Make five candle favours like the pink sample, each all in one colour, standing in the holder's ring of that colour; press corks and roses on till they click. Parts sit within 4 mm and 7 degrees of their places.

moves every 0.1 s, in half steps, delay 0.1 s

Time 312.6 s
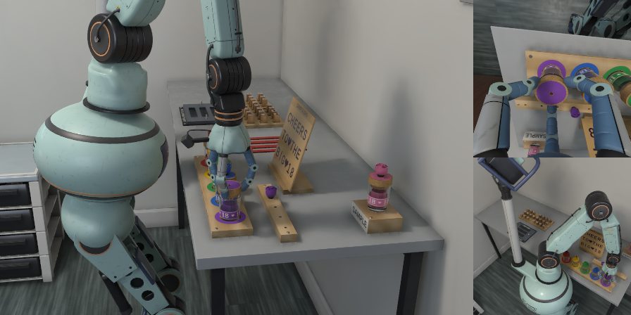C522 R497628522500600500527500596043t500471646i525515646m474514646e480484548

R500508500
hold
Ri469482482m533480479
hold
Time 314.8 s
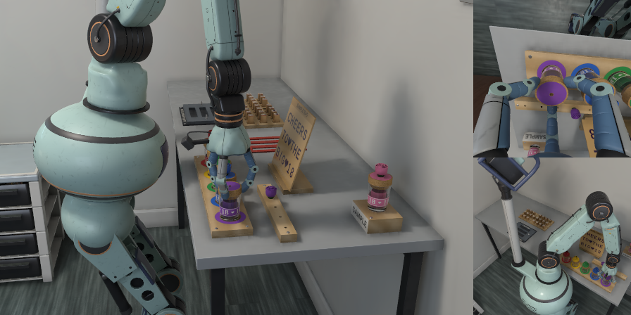C522 R497628522500600500527500596043t500471645i525514645m474515645e480484548

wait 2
R503504500
R504508498
R503510500
R500508500t500520492i476486488m526485487
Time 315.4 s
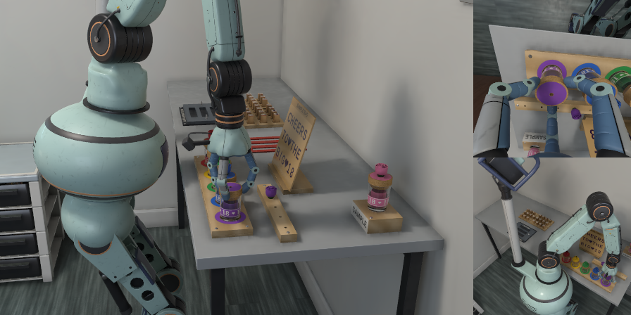C522 R498629522500600500527500596043t500471645i525514645m474515645e480485547

Rt500507498i491495497m510494497
Rt500499500i501500500m499500500
R500498500t500497500i502501500m497501500
Rt500497500i502501500m497502500
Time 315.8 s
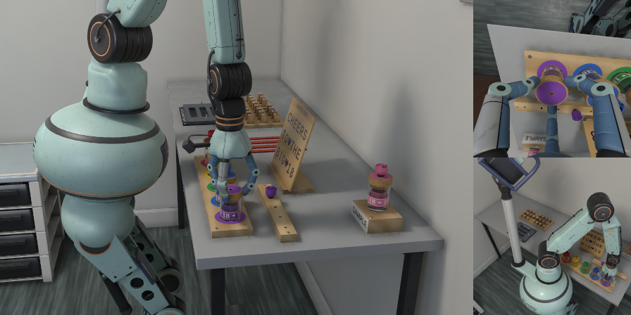C522 R498630522500600500527500596046t500469646i527515646m473516646e481486546

hold
Ri501501500
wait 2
Rt500499500i501501500
Rt500498500i502501500m499500500
Rt500497501i502501501
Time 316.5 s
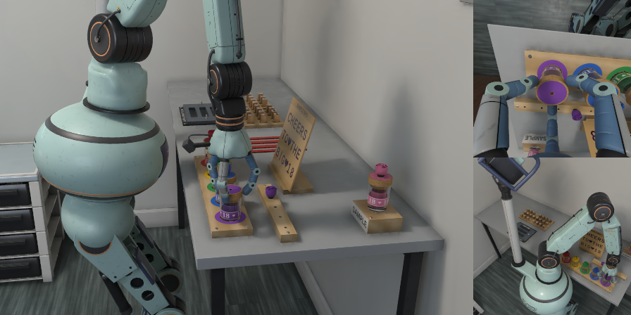C522 R498630522500600500527500596053t500466646i530517646m470517646e481485547

Rm498501501
R500498500t500494501i505503501m495503501
R500488500
R499476502t500496500
R505456506
R516442515t500506500i495497500m505497500
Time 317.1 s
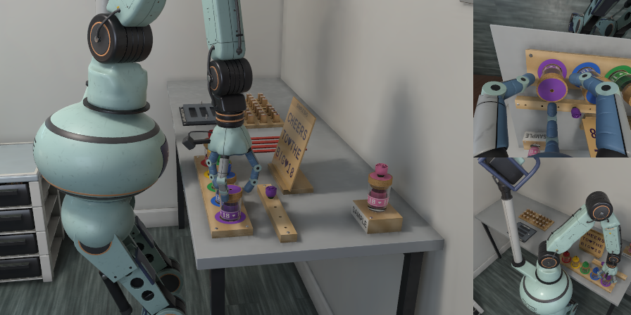C522 R498628522500600500527500596064t500460647i534520647m466520647e479484548

R536448535t500511500i493496500
R556464555t500503499i496498499m504498499
R566488565t500512497i484491495m516491495
R567510568t500503499i497498499m503498499
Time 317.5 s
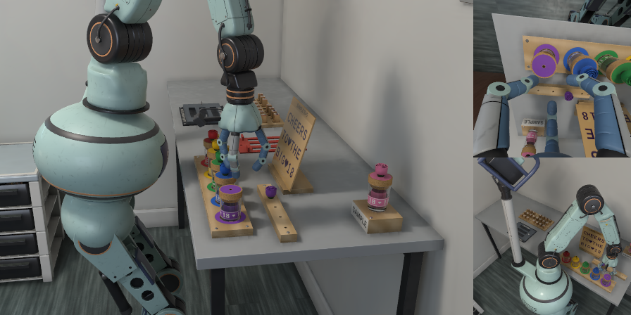C522 R505617529500600500527500596052t500467647i530517647m470518647e475477558

R565532564t500513496i486492495m514492495
R556548555t500497501i503502502m497502502
R539552537t500505499i492496498m508495498
R523546522500500500500t500495503i506504503m494503503
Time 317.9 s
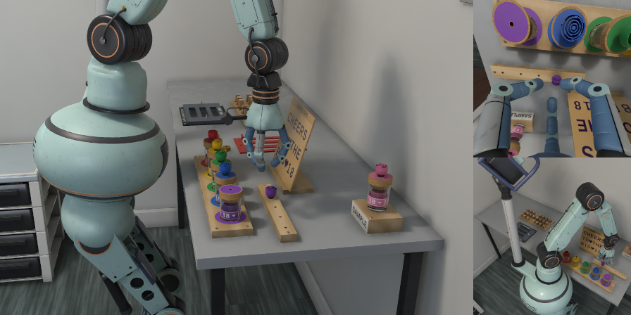C522 R518623543500600500527500596030t500476644i519511643m480511643e485482563

R510534510t500497502i505503502
R503520502
R500508500
hold
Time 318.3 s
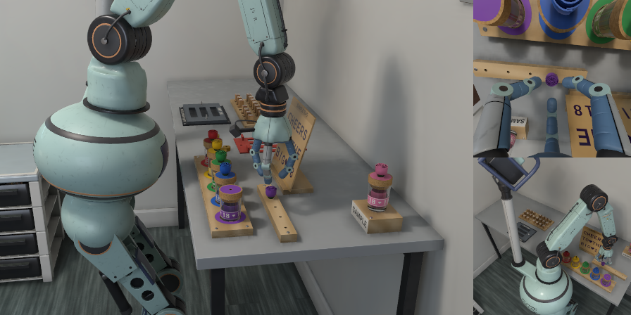C522 R522630546500600499527501596041t500471647i524514646m476514646e492488563

hold
R500500500
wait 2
R500508500
R500516500
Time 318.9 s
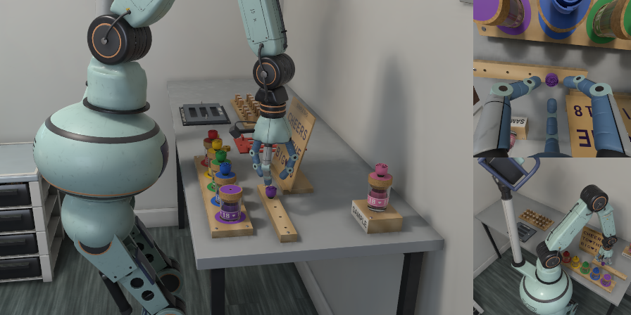C522 R522631546500600500527500596043t500471647i525515646m475514646e492488563

R503528500
R503534500
R500534500
R500526500t500505500i496497500m504498500
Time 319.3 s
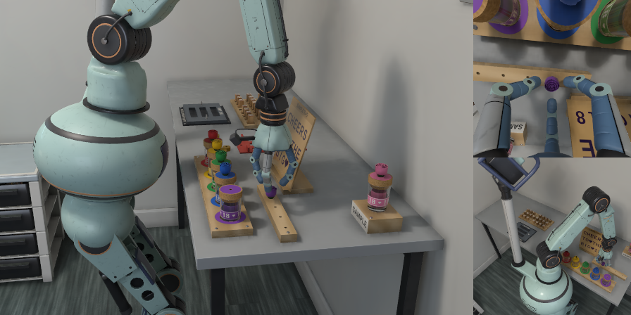C522 R522636546500600500527500596043t500471647i525515646m475514646e495492562

R500518500
R500510500t500506500m504498500
Rt500505500i496498500m504498500
Rt500505500i496498500m504498500
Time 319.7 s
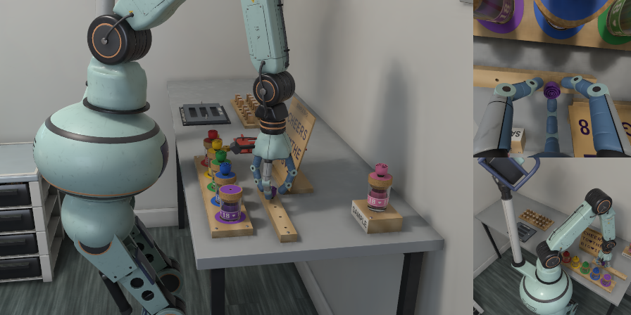C522 R522640546500600500527500596034t500476647i522513646m478513646e498495561

Rt500505500i496498500m504498500
Rt500505500i496498500m504498500
Rt500503500i496498500m504498500
Rt500505498i495497498m505497498
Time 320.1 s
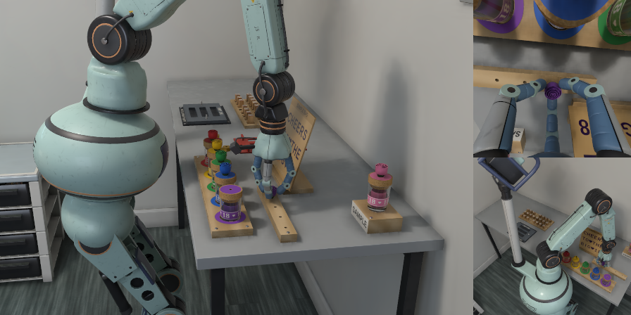C522 R522640546500600500527500596025t500481647i518511647m482511647e498495561

Rt500515492i483490490m517490490
R500502500t500524486i472484480m528484480
R498500499t500526484i469482477m531482477
R497488498t500525485
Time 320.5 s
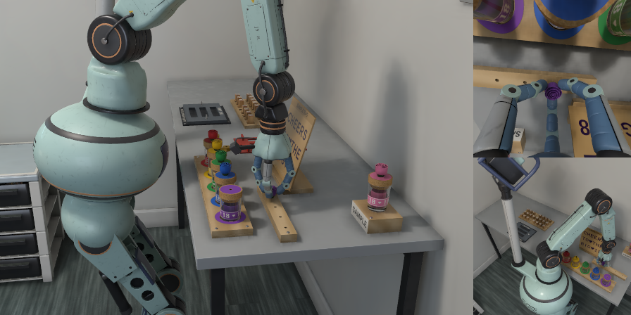C522 R522641546500600500527500596021t500483646i516510646m483510646e498495560

R492472494
R478454479500502500500t500524486
R464440465500504500500
R449436451502506501500
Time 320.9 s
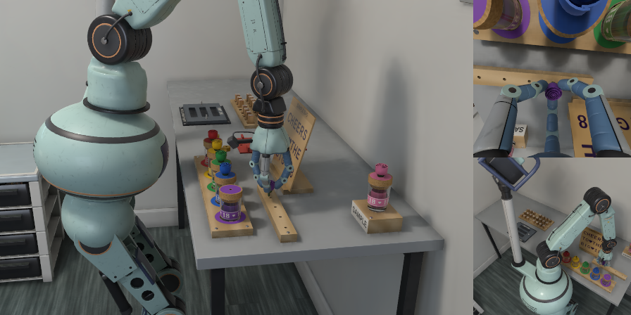C522 R520635544500600500527500596021t500484646i516510646m484510646e494490560

R442438441502506501500
R437440437500508500500
R435444436500508500500
R443464447499506502500
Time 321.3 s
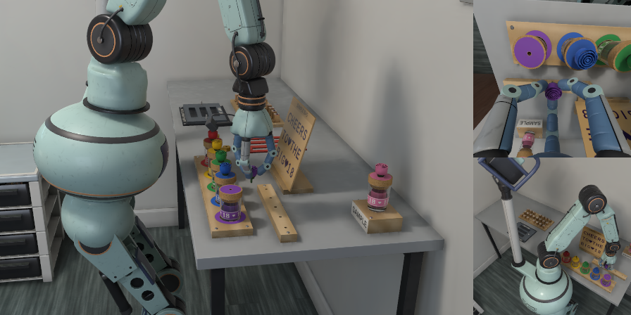C522 R508621532501600501532499595021t500484646i516510646m484510646e479480558

R455486456
R473502472499502502500
R490510487
R497510498
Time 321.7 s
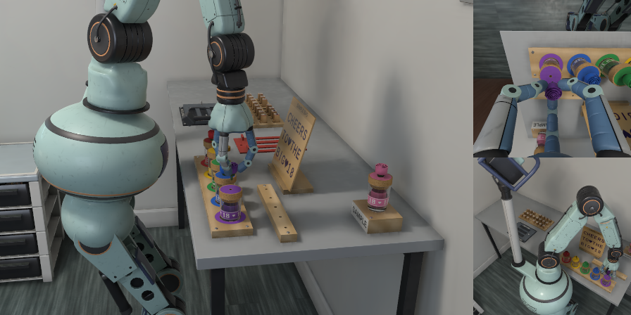C522 R498617522500600500536499593021t500484646i516510646m484510646e473477554

R498504499
hold
hold
hold
R500510500
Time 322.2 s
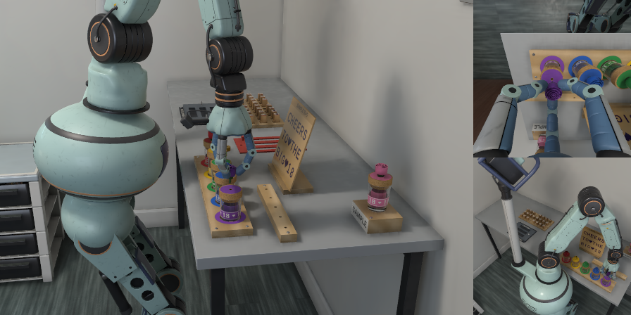C522 R497617522500600500536500593021t500484646i516510646m484510646e473477554

R501518498
R501522498
R501520498
R500516500
